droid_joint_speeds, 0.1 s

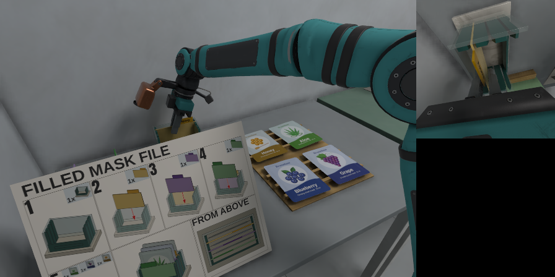R joints -34 19 86 22 68 -76, 692 512 98, -8 37 -93, -98 -21 0, 13. Camera -15 463 527, 82 -8 -56, -13 -99 -5

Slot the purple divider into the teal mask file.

[0.01, 0.00, -0.02, 0.00, 0.02, 0.00, 0.84]
